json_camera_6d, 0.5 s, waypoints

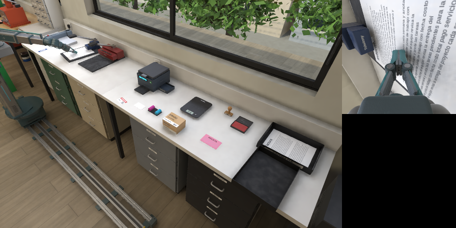R -1050 -682 2416, 57 19 80, -50 85 17, 0. Base. Camera 1101, -1 -75 -66
{"arm": {"position": [-1.050, -0.682, 2.416], "rotation": [0.645, 0.497, -0.581, -0.504, 0.848, 0.165], "gripper": 0.000}, "base": [0.000, 0.000, 0.000]}

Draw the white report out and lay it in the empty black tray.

{"arm": {"position": [-1.076, -0.664, 2.402], "rotation": [0.645, 0.497, -0.581, -0.507, 0.847, 0.161], "gripper": 0.000}, "base": [0.000, 0.000, 0.000]}
